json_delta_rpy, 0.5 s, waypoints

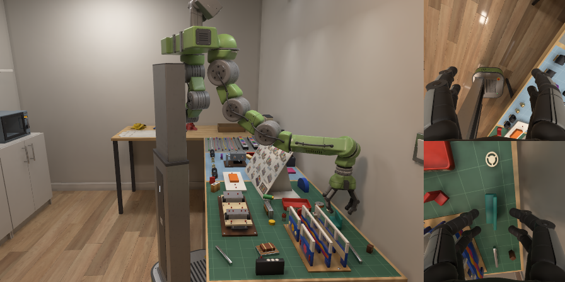R 414 -590 876, 0 0 -100, 85 -52 0, 53, tips 18 -34 147, 18 35 147, -18 35 147, -18 -34 147. L 68 548 1006, 0 0 -100, 100 1 0, 126, tips 18 74 147, 18 -74 147, -18 -74 147, -18 74 147. Base. Camera -471 -1332 1407, 39 89 -24, 92 -40 0

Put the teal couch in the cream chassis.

{"right": {"position": {"x": 2.1, "y": 0.2, "z": -27.5}, "rotation": {"roll": -0.3, "pitch": 0.2, "yaw": -1.2}, "grip": 0.28, "thumb": {"thumb_x": 0.0, "thumb_y": 9.4, "thumb_z": 0.0}, "index": {"index_x": 0.0, "index_y": -9.0, "index_z": 0.1}, "middle": {"middle_x": 0.0, "middle_y": -9.0, "middle_z": 0.1}, "ring": {"ring_x": 0.0, "ring_y": 9.0, "ring_z": 0.1}}, "left": {"position": {"x": 0.5, "y": -0.4, "z": 0.2}}, "base": {"forward": -0.1, "left": 0.1, "turn_left": 0.0}}
